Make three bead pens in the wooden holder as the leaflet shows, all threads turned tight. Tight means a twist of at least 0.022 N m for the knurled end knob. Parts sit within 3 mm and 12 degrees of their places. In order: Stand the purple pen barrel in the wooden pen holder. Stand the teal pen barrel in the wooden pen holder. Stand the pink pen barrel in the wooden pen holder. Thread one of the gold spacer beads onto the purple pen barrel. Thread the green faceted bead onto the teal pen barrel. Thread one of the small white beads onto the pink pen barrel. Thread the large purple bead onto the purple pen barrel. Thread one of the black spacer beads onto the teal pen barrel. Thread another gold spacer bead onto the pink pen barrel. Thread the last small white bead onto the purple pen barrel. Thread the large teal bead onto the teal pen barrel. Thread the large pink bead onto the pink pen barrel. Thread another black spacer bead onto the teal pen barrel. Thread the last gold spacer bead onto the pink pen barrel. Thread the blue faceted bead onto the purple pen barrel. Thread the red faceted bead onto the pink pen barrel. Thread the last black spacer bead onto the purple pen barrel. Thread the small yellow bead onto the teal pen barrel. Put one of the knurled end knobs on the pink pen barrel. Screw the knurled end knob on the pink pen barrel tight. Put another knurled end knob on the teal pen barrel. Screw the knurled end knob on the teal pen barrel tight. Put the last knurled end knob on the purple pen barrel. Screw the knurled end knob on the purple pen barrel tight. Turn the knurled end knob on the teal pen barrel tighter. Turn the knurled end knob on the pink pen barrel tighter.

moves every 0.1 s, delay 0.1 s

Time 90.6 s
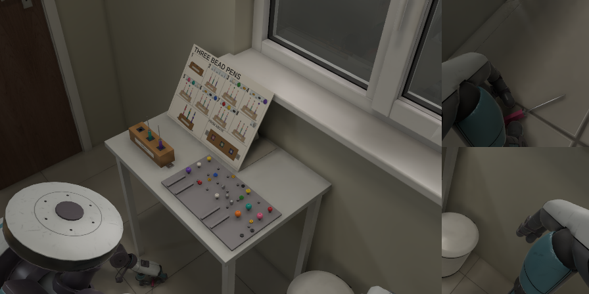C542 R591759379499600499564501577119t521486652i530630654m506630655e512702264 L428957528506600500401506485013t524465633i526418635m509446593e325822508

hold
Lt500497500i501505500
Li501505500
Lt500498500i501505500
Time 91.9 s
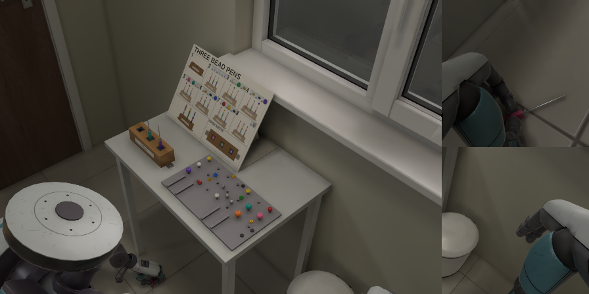C542 R591759379499600499564501577119t521486652i530630654m506630655e512702264 L428957528506600500401506485000t524458632i527432635m509446591e325822508

Li501503499m500500496
Li500503499m500500496
Lm500500496
Lm500500496
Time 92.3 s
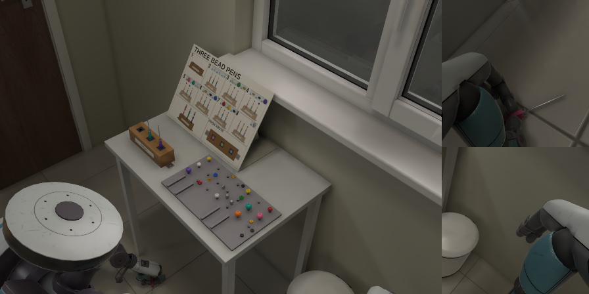C542 R591759379499600499564501577119t521486652i530630654m506630655e512702264 L428957528506600500401506485000t524457632i528432635m509446586e325822508

hold
Lm500499497
hold
hold
L500498500
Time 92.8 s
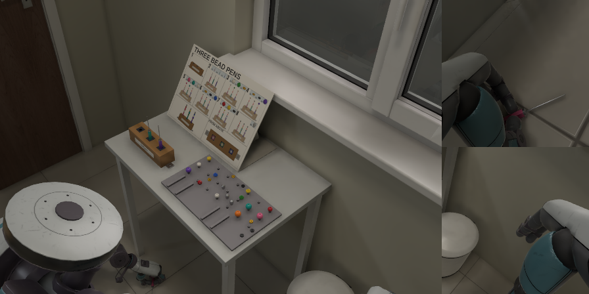C542 R591759379499600499564501577119t521486652i530630654m506630655e512702264 L428957528506600500401506485000t524457632i527432635m509446581e325822508

L500495500
L500493500t500496499i501504498m500499499
L501492500
L500490499
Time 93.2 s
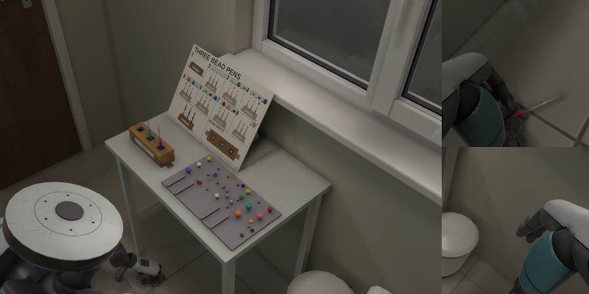C542 R591759379499600499564501577119t521486652i530630654m506630655e512702264 L428956528506600500401506485000t525457633i527432636m509445580e323822507

L500487500
L500483500
L500483500
L500489500
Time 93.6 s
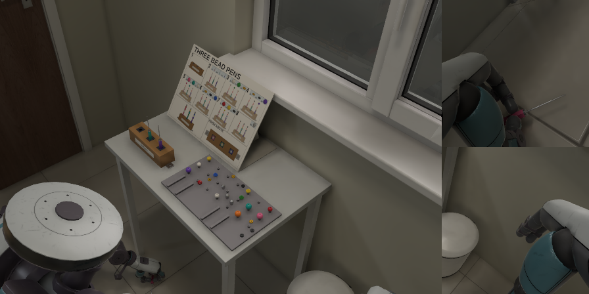C542 R591759379499600499564501577119t521486652i530630654m506630655e512702264 L428951528506600500401506485000t524457633i528432636m509444580e319821505

hold
hold
hold
L495488500
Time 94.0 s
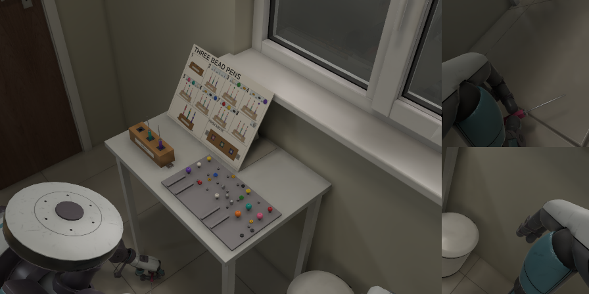C542 R591759379499600499564501577119t521486652i530630654m506630655e512702264 L428948528506600500401506485000t524457633i528432636m509444580e317821504

L490476500
L483462501
L480454500
L478449501
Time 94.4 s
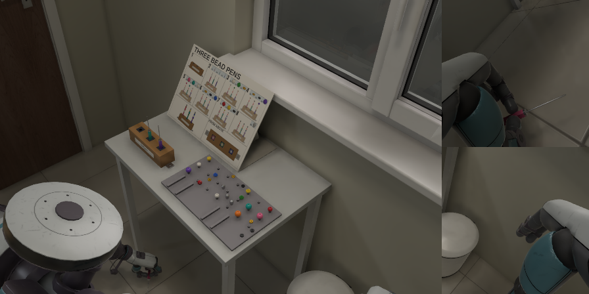C542 R591759379499600499564501577119t521486652i530630654m506630655e512702264 L425939528506600501401506485000t524457633i528432636m509444580e311816504

L478448500
L478448500
L477448500
L477448501
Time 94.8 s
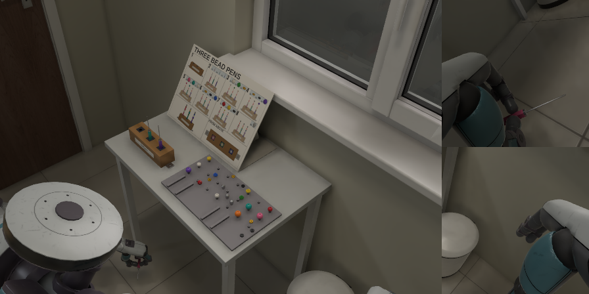C542 R591759379499600499564501577119t521486652i530630654m506630655e512702264 L416918529506600501401506485000t524457633i528432636m509444580e298799505

L477448501
L477448500
L478448500
L478447501
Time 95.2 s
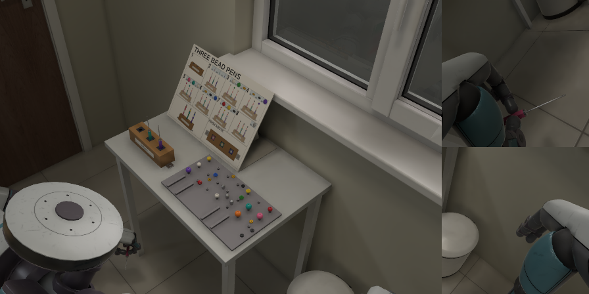C542 R591759379499600499564501577119t521486652i530630654m506630655e512702264 L407897529506600501401506485000t524457633i528432636m509444580e288778507

L478447501
L477448501
L477449500
L478448500
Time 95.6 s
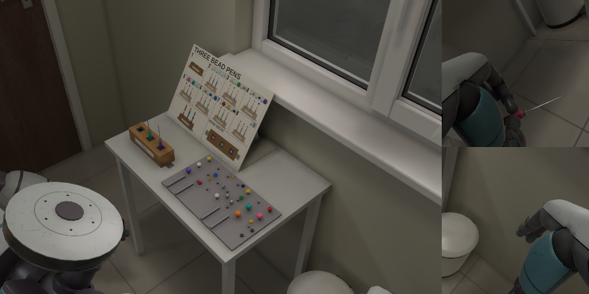C542 R591759379499600499564501577119t521486652i530630654m506630655e512702264 L398875530506600501401506485000t524457633i528432636m509444580e282752506

L478448500e494439484
L479449501e489448476
L480451501
L483459501
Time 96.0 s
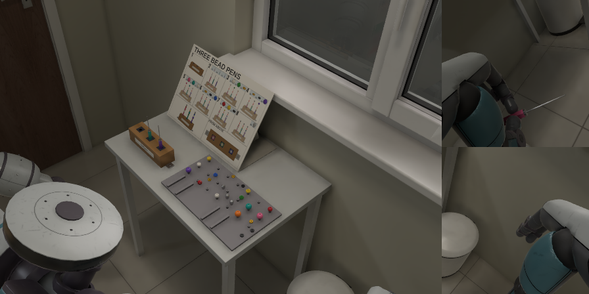C542 R591759379499600499564501577119t521486652i530630654m506630655e512702264 L389854530506600501401506485000t524457633i528432636m509444580e279727499

L487470501499500500500
L493485501
hold
hold
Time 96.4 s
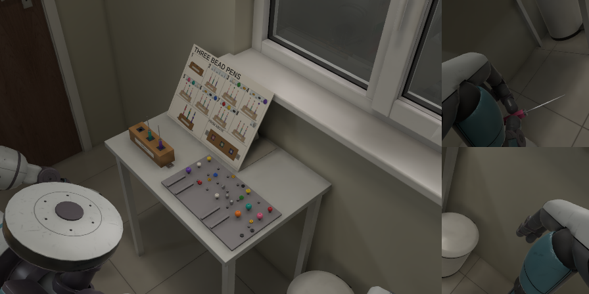C542 R591759379499600499564501577119t521486652i530630654m506630655e512702264 L383841530506600501401506485000t524457633i528432636m509444580e275718490

hold
hold
R500499500 L500499500
R500497500 L500497500
R500494500e500496499 L500493500e498496498
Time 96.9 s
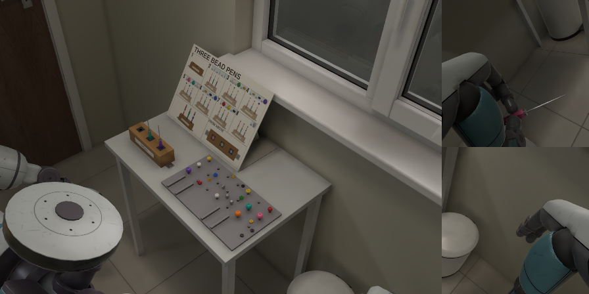C542 R591759379499600499564501577119t521486652i530630654m506630655e512702264 L383841530506600500401506485000t524457633i528432636m509444580e274718490

R500490499e501492499 L500489500t501497499i500505497e497494498
R500485499e501489498 L500486500e497491498
R499482499e501487498 L500483500e497488498
R499479500e501484498 L500479500e496485497
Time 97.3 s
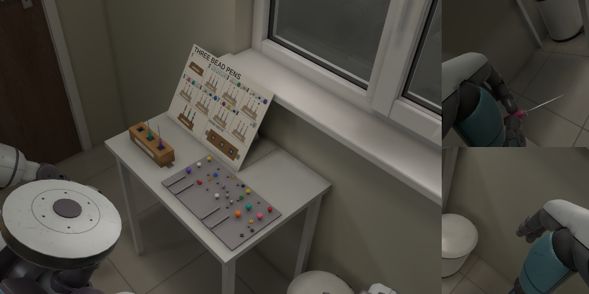C542 R591755379499600499564501577119t521486652i530630654m506630655e512699263 L383837530506600500401506485000t524457633i527432636m509444580e274716489

R500475500e502482498 L500475500e496482496
R500472500e502482498 L500472500e495480495
R500475500e502483497 L500475500e496481496
R500478500e502483497 L500478500e496483498
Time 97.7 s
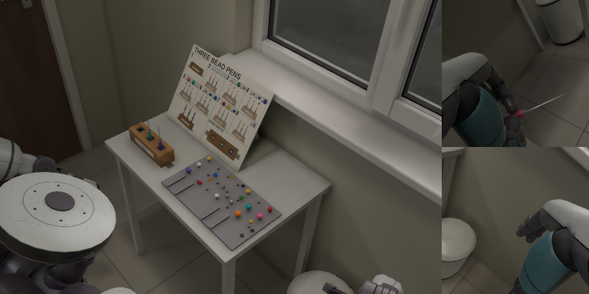C542 R590746379499600499564501577119t521486652i530630654m506630655e513692263 L383828530506600500401506485000t525457633i527432636m509444580e272709487

R500478500e502482497 L500478500e496483498
R500479500e502482497 L500478500e497483499
R500478499501500499500e502482497 L500479500e497483499
R500478500e502481497 L500479500e497483499
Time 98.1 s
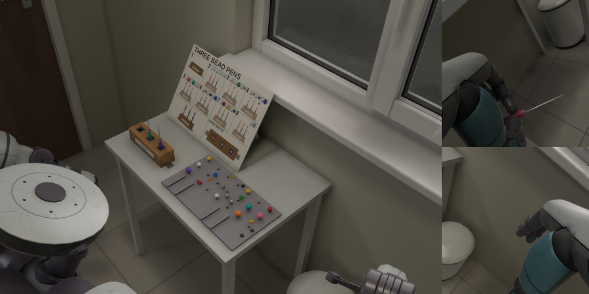C542 R590737379499600499564501577119t521486652i530630654m506630655e514685262 L383818530506600500401506485000t525457633i527432636m509444580e271702486

R499478500e503481497 L500478500501500500500e497482499
R499479500e504480498 L500478500e497481499
R500477500e503480498 L501477500e497481500
R500478500e503480499 L500478500e497482500
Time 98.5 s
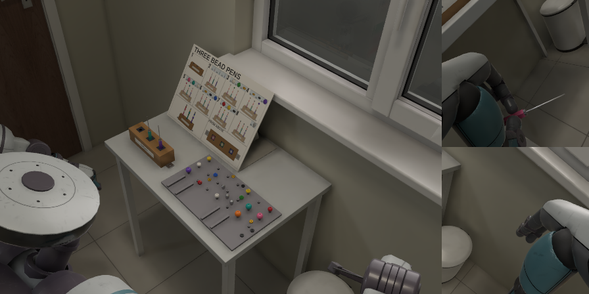C542 R590726379500600500564500577119t521486652i530630654m506630655e515677261 L383808530506600501401506485000t525457633i527432636m509444580e269694486

R500477500e503481498 L500477500e497482499
R500478500e503481498 L500477501e497482499
R500476500e503481499 L500476500e497481499
R500478500e504482499 L500478500e498482499
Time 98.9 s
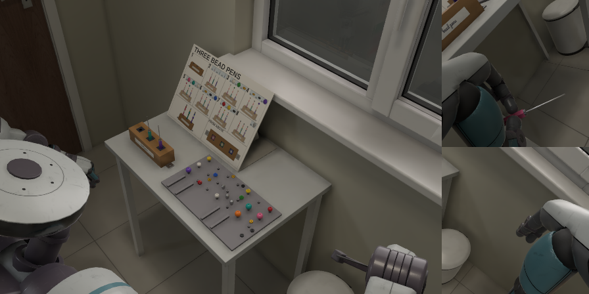C542 R590718379500600500564500577119t521486652i530630654m506630655e516669260 L383800530506600501401506485000t525457633i527432636m509444580e268687486

R500479500e504482499 L500479500e498482499
R500478500e503482499 L500478500e498482499
R500478500e503483500 L500478500e498482499
R500479500e503484500 L501478500e498483499
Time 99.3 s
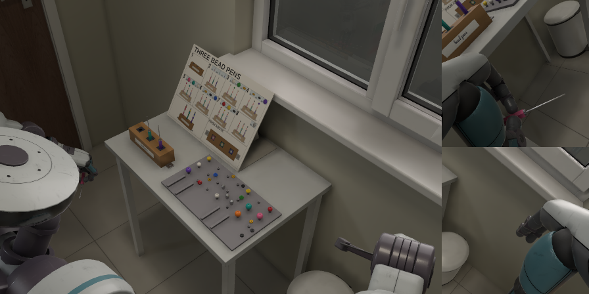C542 R590709379500600500564500577119t521486652i530630654m506630655e517662259 L383791530506600501401506485000t525457633i527432636m509444580e267680486

R501480500e503484500 L501480500e498484499
R501480500e503484500 L500480500e498484499
R500480501500500500500e503484500 L500480501e498483499
R500480501e503485500 L500480501e498483499
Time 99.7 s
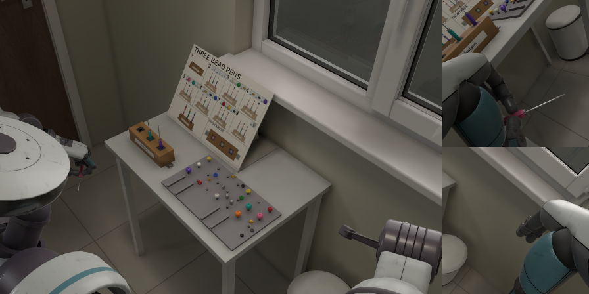C542 R590701379500600500564500577119t521486652i530630654m506630655e518655259 L383783530506600501401506485000t525457633i527432636m509444580e266673485

R500481500e503486500 L500481500e498484499
R500480500e503485499 L500479499e498483499
R500478500e503483500 L500478500e498481499
R500476500e503483500 L500476500e499480499
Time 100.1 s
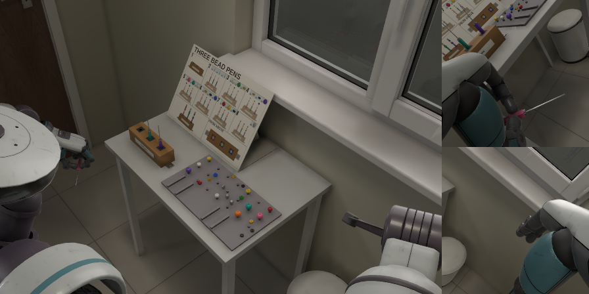C542 R590691379500600500564500577119t521486652i530630654m506630655e519649259 L383773530506600501401506485000t525457633i527432636m509444580e266666485

R500476500e503483500 L500476500e499480499
R500476500e503483501 L500476500e498480499
R500476500e503483501 L500476500e499480499
R500477501e503483501 L500477500e499480499
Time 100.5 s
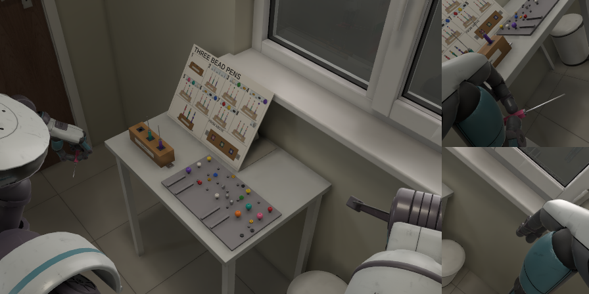C542 R590682379500600500564500577119t521486652i530630654m506630655e521642259 L383764530506600501401506485000t525457633i527432636m509444580e265658484

R500477501e503483501 L500477500e499480499
R500477500e503483501 L500476500e499480499
R500477500e503483501 L500477500e499480499
R500480500e503483501 L500480500499500500500e499481500
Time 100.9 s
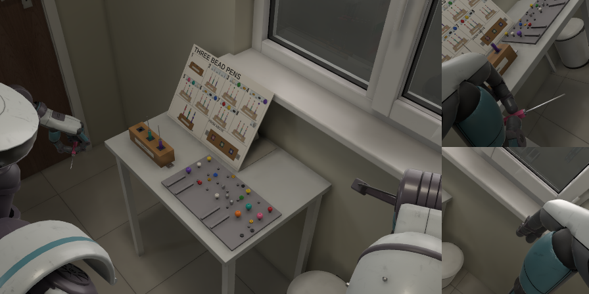C542 R591672379500600500564500577119t521486652i530630654m506630655e522636259 L383754530506600501401506485000t525457633i527432636m509444580e265650484

R500483500e502483500 L500483500e500484501
R501487500500500500500e502487500 L500487500e500487500
R500492500e502492501 L500491500e501490500
R500496500499500501500e502496502 L500495499
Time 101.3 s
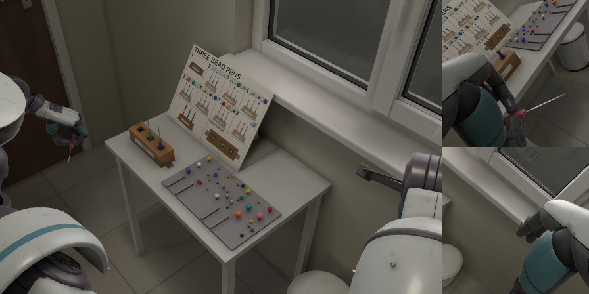C542 R591665379500600500564500577119t521486652i530630654m506630655e522629259 L383747530506600500401506485000t525457633i527432636m509444580e264643484

hold
hold
hold
hold
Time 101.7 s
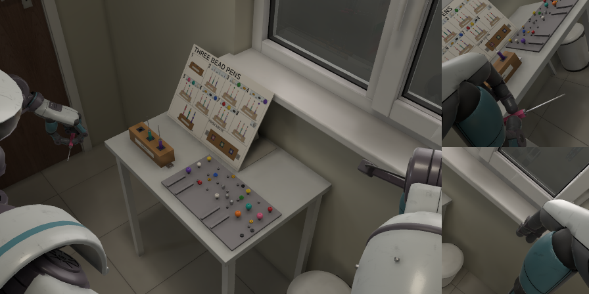C542 R591664379499600499564502577119t521486652i530630654m506630655e523628259 L383746530506600500401506485000t525457633i527432636m509444580e265641484

R500499500 L504499504496499499500
L508499509492497498500
L514499514487495497500
L518499517483494496500
L520499519482494495500
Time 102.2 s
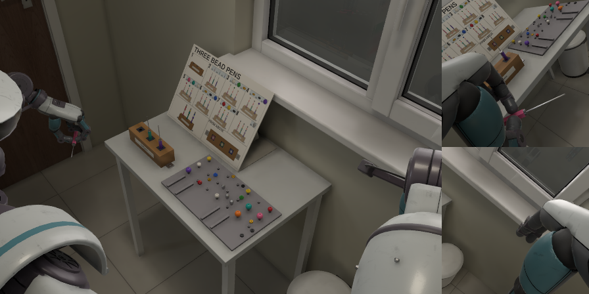C542 R591664379499600499564501577119t521486652i530630654m506630655e523628259 L386746532509599490402507480000t525457633i527432636m509444580e266647486

L519499519482494495500
L519500518482494496500
L519500518482494496500
L520500518482493495500
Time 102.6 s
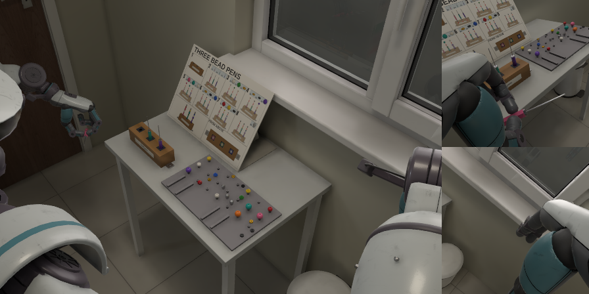C542 R591664379499600499564501577119t521486652i530630654m506630655e523628259 L393745538516594469404507472000t525457633i527432636m509444580e272662492

L519501518482493495500
L519501518482494495500
L519501517482494495500
L519501517482493494500
